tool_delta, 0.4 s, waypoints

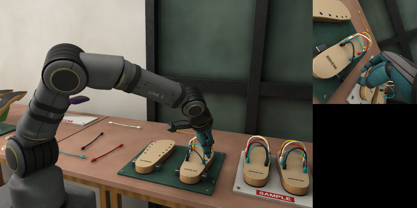R 161 348 724, 25 96 -9, 33 1 94, 7, tips 13 25 105, 13 53 105, 5 37 63. Base. Camera 454, 0 26 97, 100 1 0

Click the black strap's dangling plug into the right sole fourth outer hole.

R494496507500498503501t500500500i500500500m500500500
